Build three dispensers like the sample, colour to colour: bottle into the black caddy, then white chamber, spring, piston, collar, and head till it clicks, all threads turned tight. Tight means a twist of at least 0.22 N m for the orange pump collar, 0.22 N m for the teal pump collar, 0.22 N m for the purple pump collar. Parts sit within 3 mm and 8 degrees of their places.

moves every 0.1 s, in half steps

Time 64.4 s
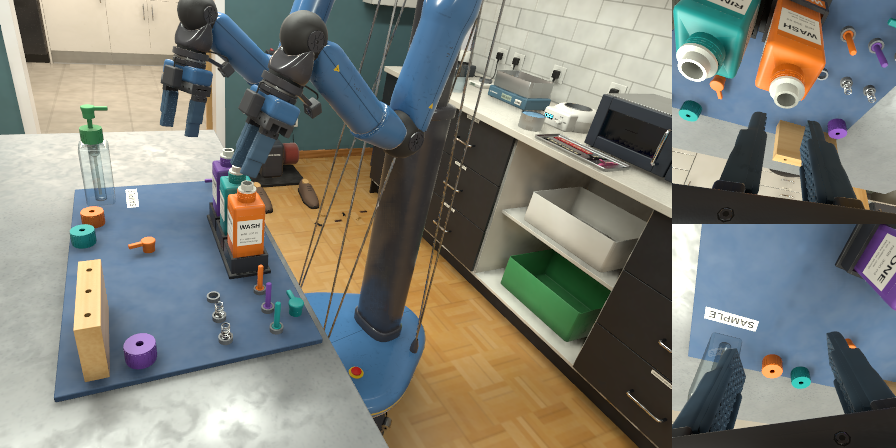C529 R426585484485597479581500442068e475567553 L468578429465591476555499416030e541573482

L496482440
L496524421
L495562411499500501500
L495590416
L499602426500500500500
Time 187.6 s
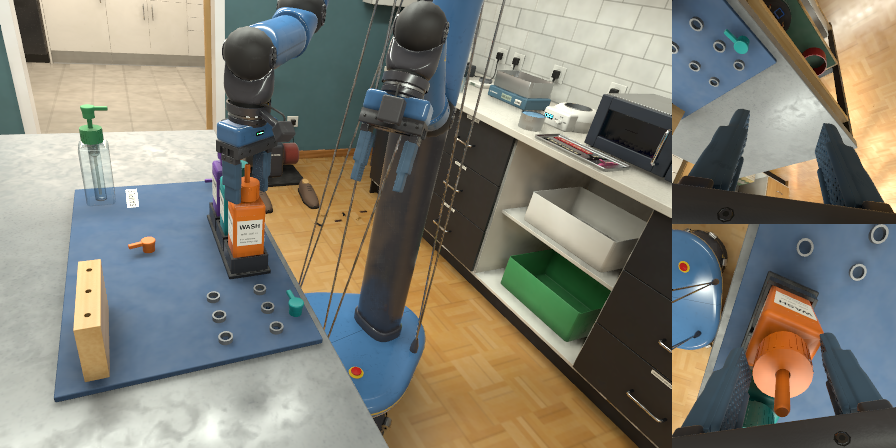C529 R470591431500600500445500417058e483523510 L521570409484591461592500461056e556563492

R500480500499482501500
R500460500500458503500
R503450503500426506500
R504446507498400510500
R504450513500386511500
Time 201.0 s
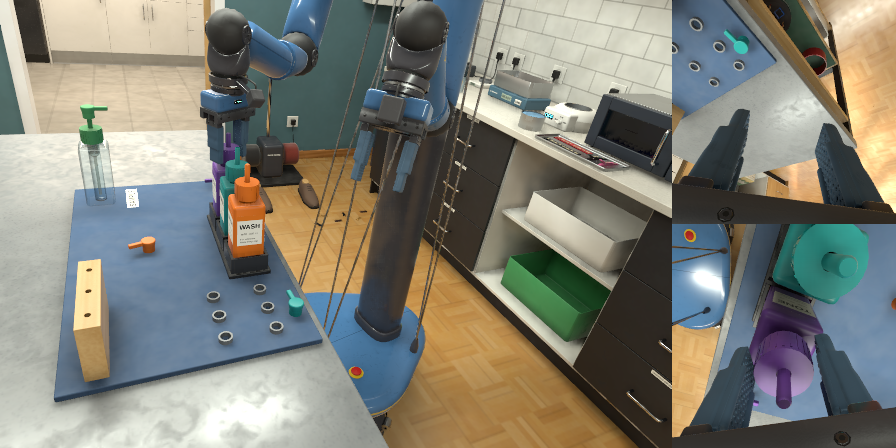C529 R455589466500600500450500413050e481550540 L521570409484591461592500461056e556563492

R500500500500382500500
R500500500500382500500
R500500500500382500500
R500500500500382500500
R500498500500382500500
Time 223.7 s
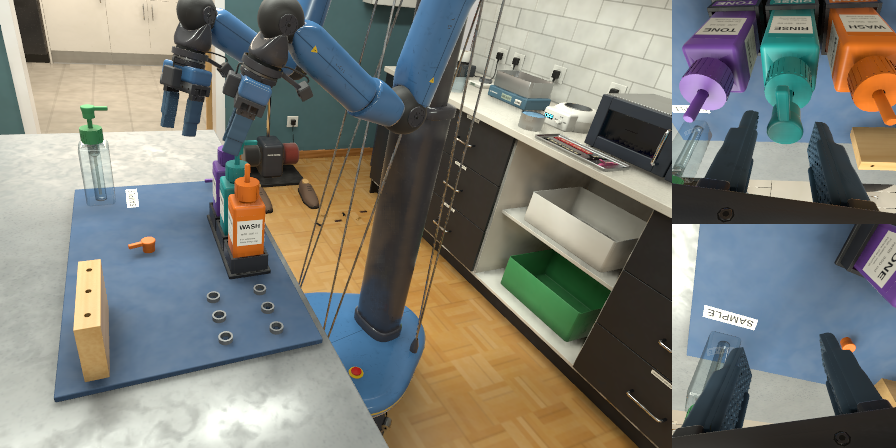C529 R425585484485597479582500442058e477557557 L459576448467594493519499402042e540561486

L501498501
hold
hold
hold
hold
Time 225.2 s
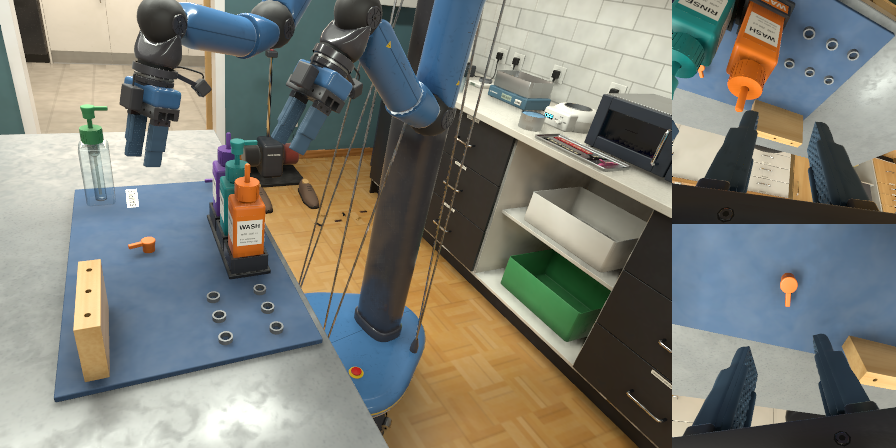C529 R423584438484597481578500437048e466531522 L488566428461585465566499425042e557563494

R496498470 L570514452491466508500
L550510469494476506500
R499500501 L526506484497488503500
hold
hold
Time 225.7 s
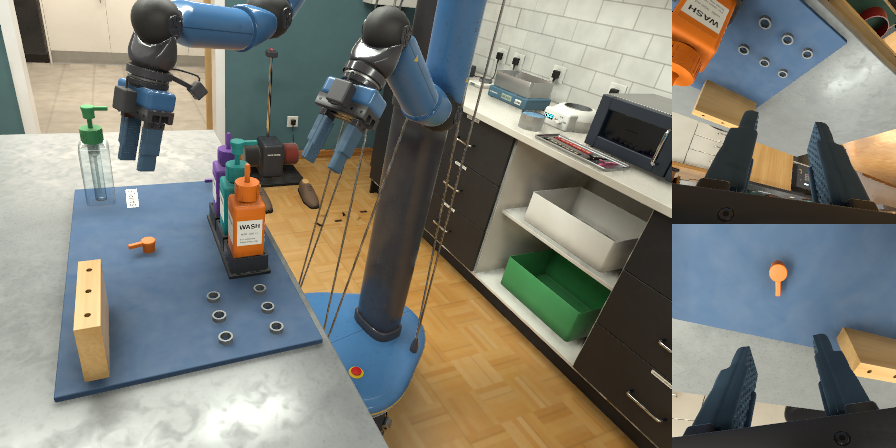C529 R422583435484597480577500437048e466527519 L500568420465582455579500439042e562562501

hold
hold
R500506500e501510501 L501508501e500508500
R500520500e501522501 L501520501e500520500
R501534501e501536501 L500532500e500534500
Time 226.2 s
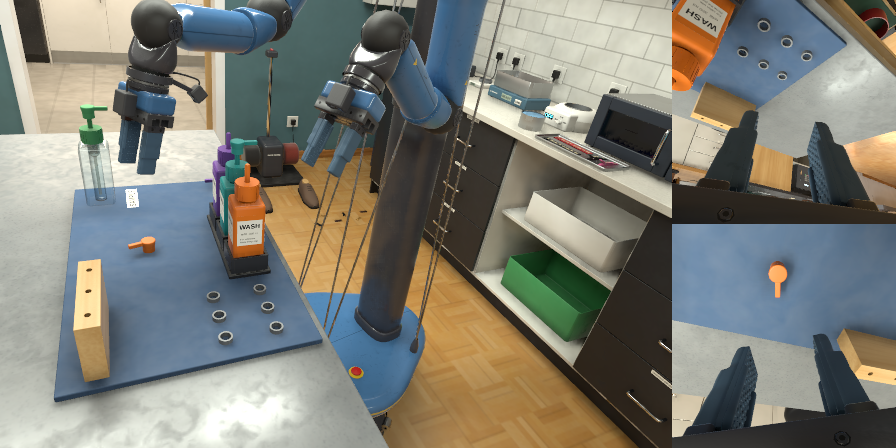C529 R422586435484597480577500437048e466530519 L500571420465582454579500439042e562564501

R500544500e501542501 L500544500e501540501
R500554500e500544500 L500554500e504542504
R499550499e500544500 L500552500e504542504
R500542500e501544501 L500542500e500542500
R500538500e501544501 L500538500e499542499
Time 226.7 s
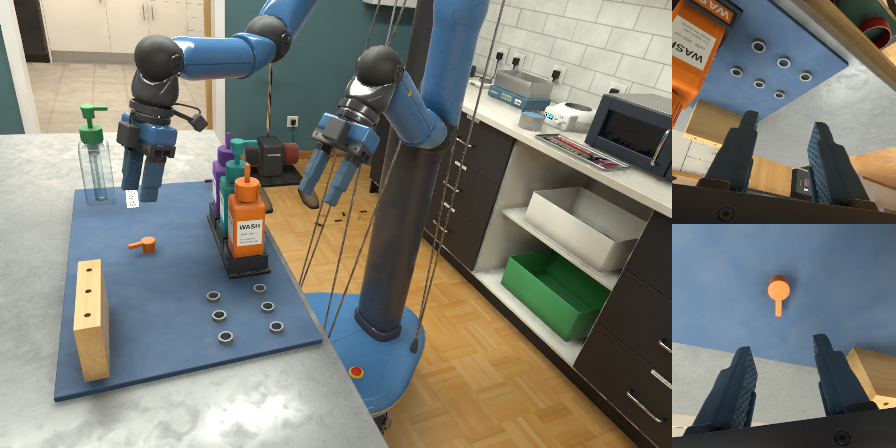C529 R422598434484597480577500437048e466541519 L500583420465582455579500439042e563576502

R501542501e501544501 L500540500e500542500
R500542500e501544501 L500542500e500542500
R500542500e501544501 L500542500e500542500
R500540500e501544501 L500540500e500542500
R500540500e501544501 L500540500e500542500
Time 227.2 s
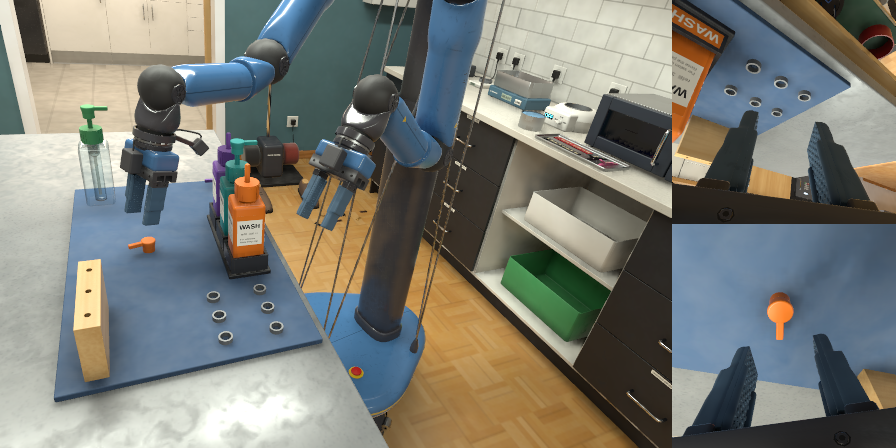C529 R422611435484597480577500437048e466553519 L500596420465582454579500439042e563588502

R500536500e500544500 L500534500e497542497
R500524500e500538500 L501524501e494538494
hold
hold
L500500500
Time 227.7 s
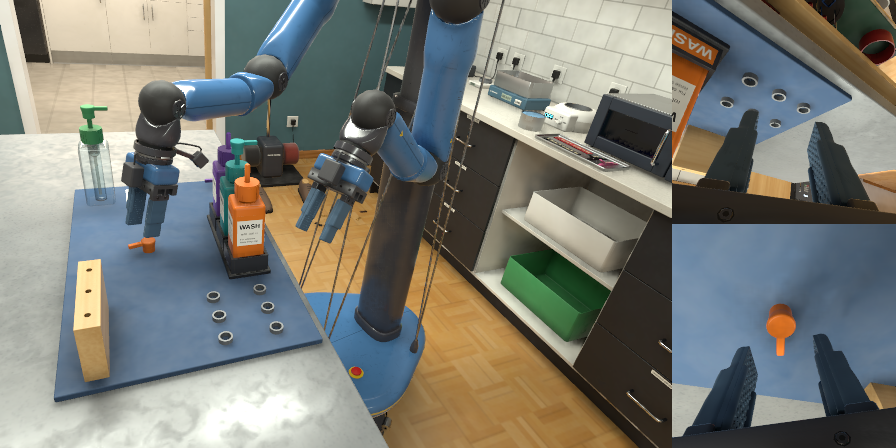C529 R422616434484597480577500437048e466560519 L500601420465582454579500439042e562595501

hold
hold
R500516500499496501500
R501534499499494501500
R501540499500496500500
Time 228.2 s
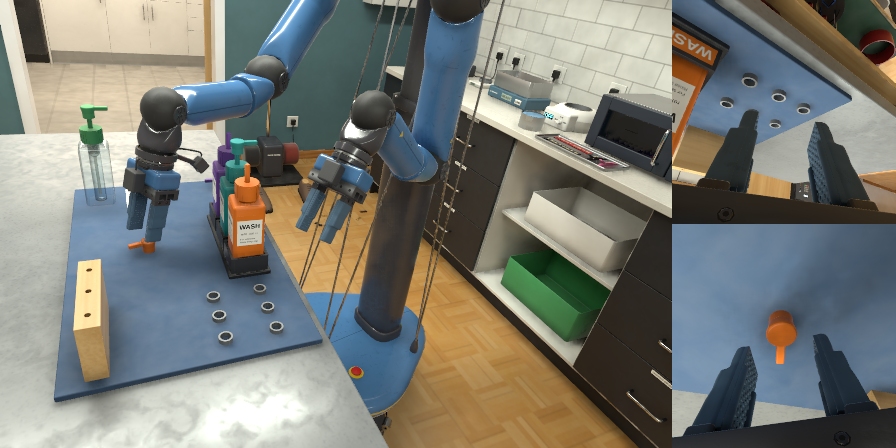C529 R422618435484597480579500438048e466561519 L500601420465582454579500439042e562595501

R497534497500498500466
R499524499
R500514500
hold
hold
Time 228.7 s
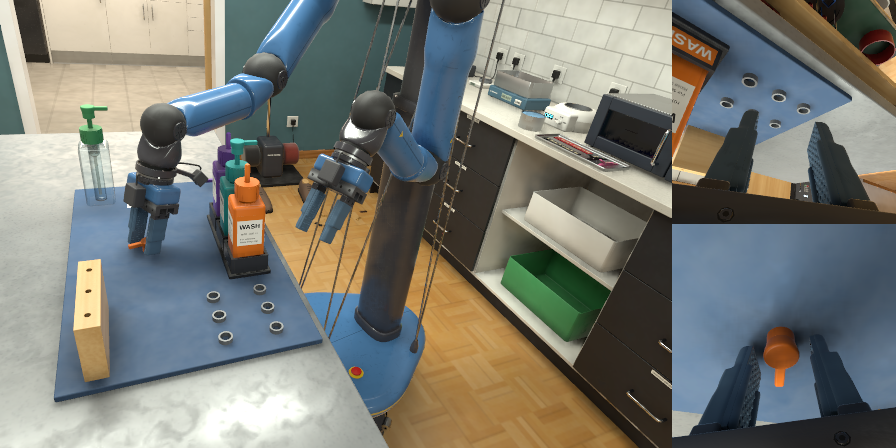C529 R422625434484597479579500439035e465559518 L500601420465582454579500439042e562595501

hold
hold
hold
hold
R500498500 L500496500
R500488500e500486500 L500486500e500486500
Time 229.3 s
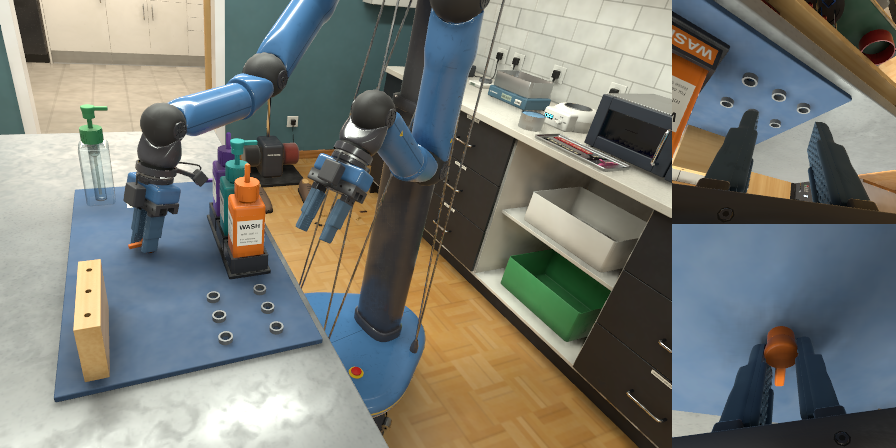C529 R422625434484597479579500439023e465559518 L500601420465582455579500439042e562595501

R500472500e500470500 L500472500e501470501
R500458500e500460500 L500460500e501460501
R501450501e500460503 L501452501e497458497
R501448501e500462503 L501448501e496458496
R500456500e500460500 L500454500e497460497
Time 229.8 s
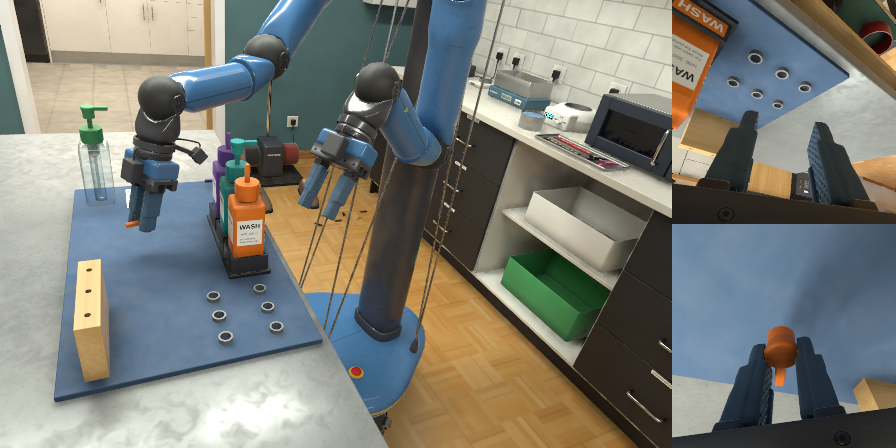C529 R422612434484596479579500439023e465550518 L500588420465582454579500439042e562585500

R500460500e500460500 L500460500e500460500
R500460500e500460500 L500462500e500460500
R501462501e500460500 L500460500e500460500
R501460501e500460500 L499458501e500460500
R500458500e500460500 L499458501e500460500
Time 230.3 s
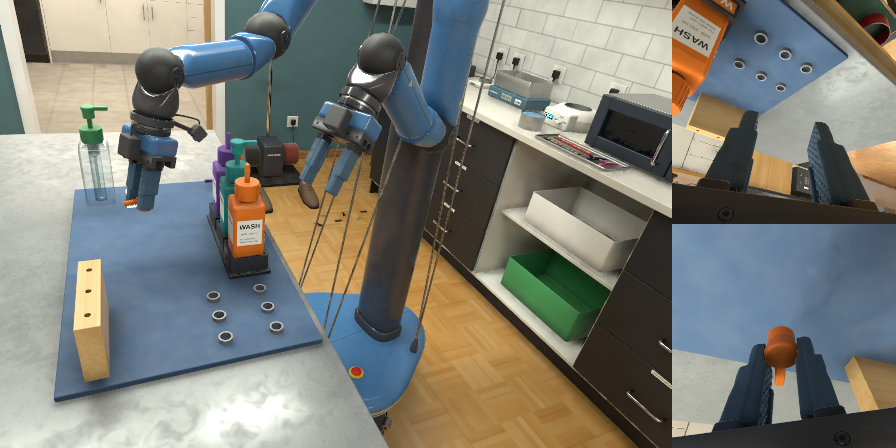C529 R422601434484597479579500439023e465539518 L500577420465582454579500439042e561574500

R500460500e500460500 L501462501e501460501
R500462500e499460501 L500462500e501460501
R500466500e500460500 L500464500e503458503
R500474500e499458499 L500474500e507460507
R500486500e500476500 L501488501e506476506
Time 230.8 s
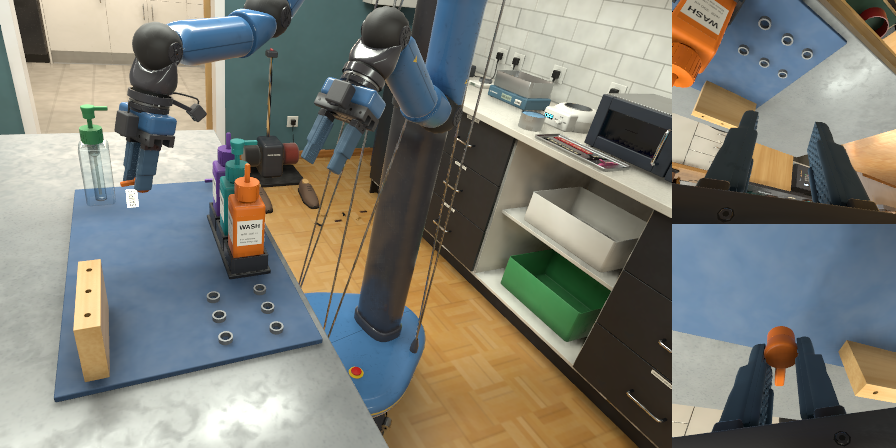C529 R422593434484597479579500439023e465527518 L500568420465582454579500439042e562563501

hold
hold
hold
hold
R516490499500480500500
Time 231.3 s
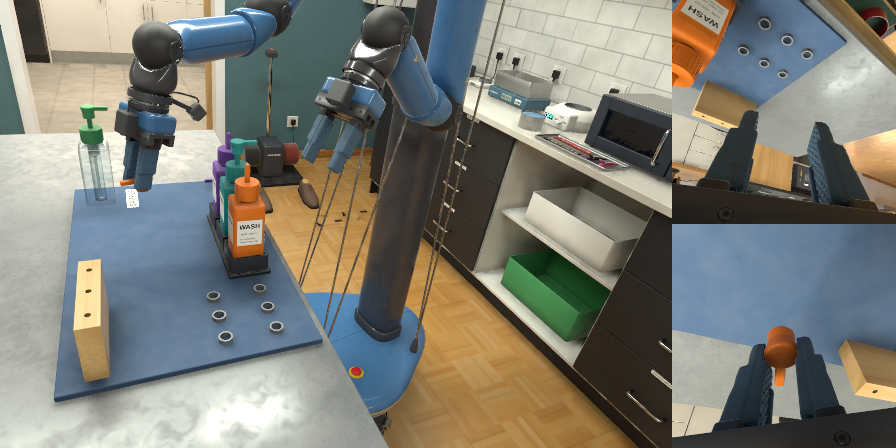C529 R422593434484597479581500441023e465527518 L500569420465582455579500439042e562562501

R534480498501458499500
R554470495501436499500
R568462493500418497500
R575460494502408496500
R576460496501408499500
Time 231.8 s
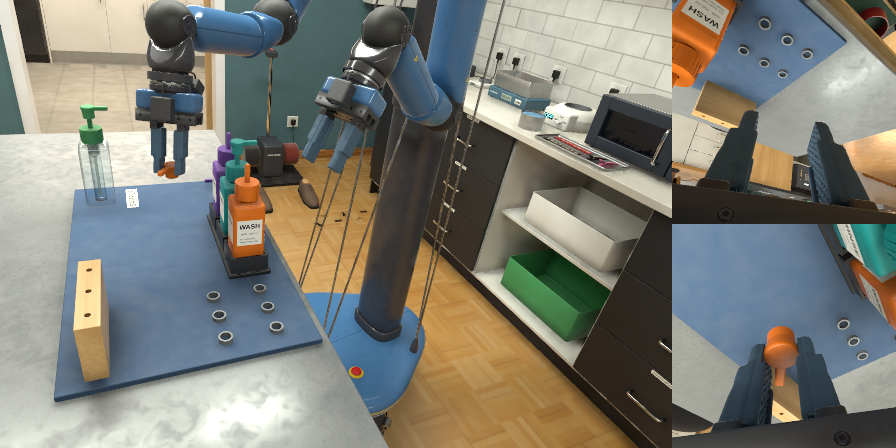C529 R439584433503597475600499507023e468531520 L500568420465582454579500439042e562562501

R576460496501408499500
R578460497500406497500
R576460499499406499500
R579464499499408499500
R579472499499408499500
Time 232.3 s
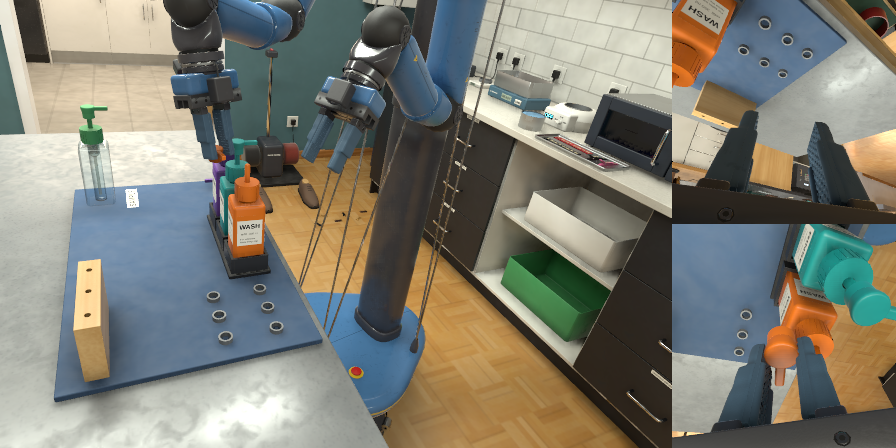C529 R460574432522597486558498581023e472528516 L500568420465582454579500439042e562562501

R576480499497412500500
R564490500497428500500
R547496500497448500500
R524500499499472499500
R506500500
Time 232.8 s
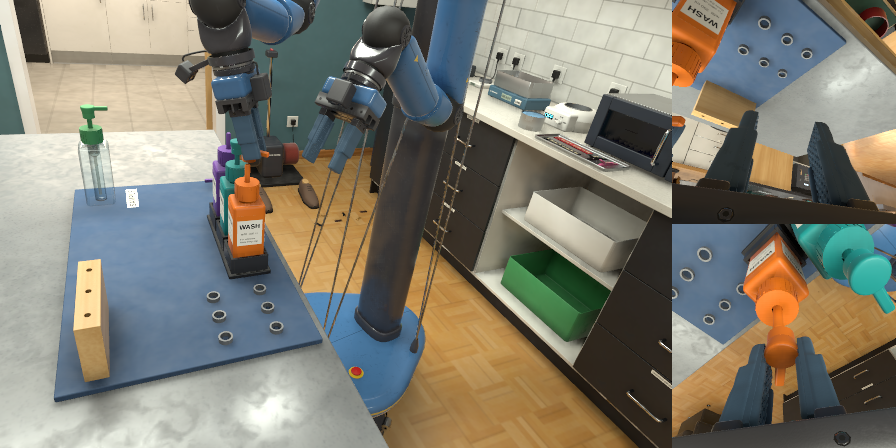C529 R473572432526596497512500599023e477523511 L500568420465582455579500439042e562562501

hold
hold
hold
hold
R501502499500500503500
R500506497
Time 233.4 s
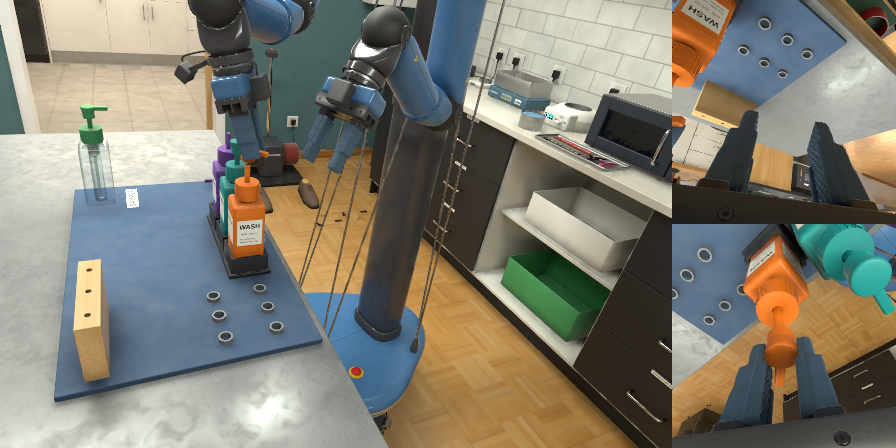C529 R473572432526597497512500599023e477523511 L500568420465582454579500439042e562562501

R500510497
R499510499
R500508500
R500506500
hold
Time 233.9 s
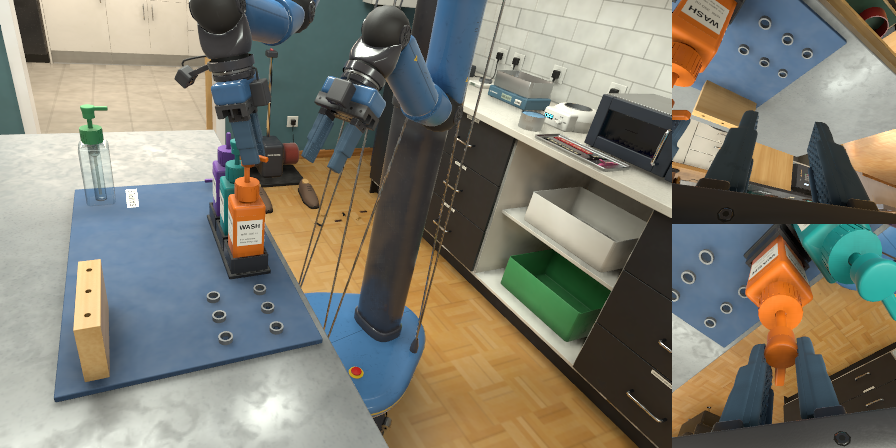C529 R473574431525597496512501599023e478522510 L500568420465582454579500439042e562562501

R501506501
hold
hold
R500500503
R500494503
R500488500
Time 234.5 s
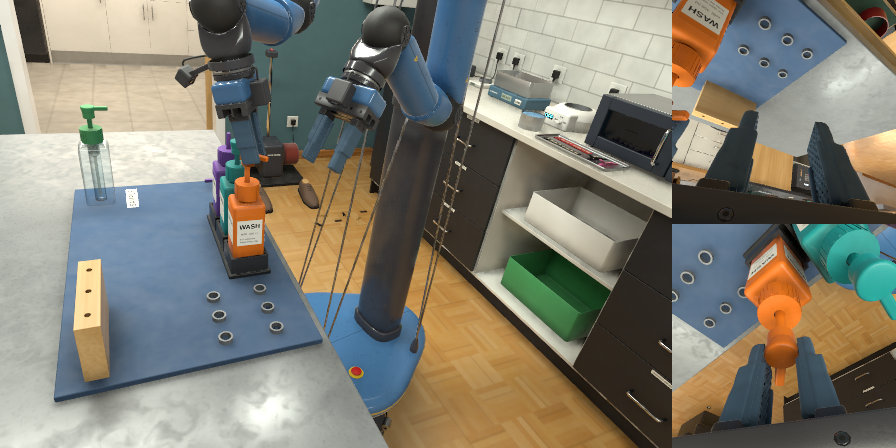C529 R473574431525597496512500599023e478523511 L500569420465582454579500439042e562562501

R500484500
hold
hold
hold
hold
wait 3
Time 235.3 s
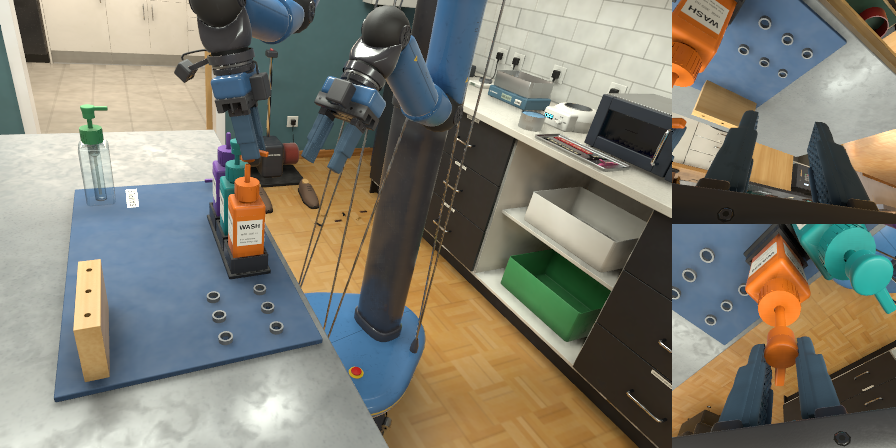C529 R473572431526597497512500599023e478523510 L500568420465582454579500439042e562562501

R500504500501498499500
R500508500
R499510499
R500510500
R499508501
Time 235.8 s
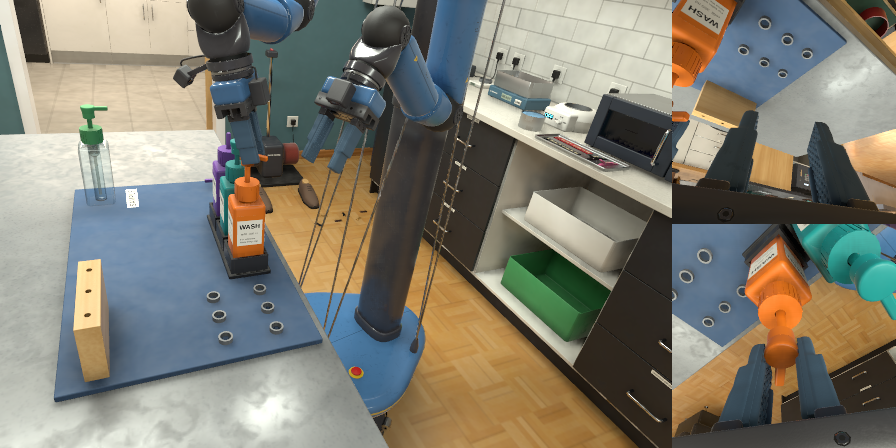C529 R473574431526596497511500599023e477522510 L500568420465582454579500439042e562562501

R500506500
R501506501
R501504501
hold
hold
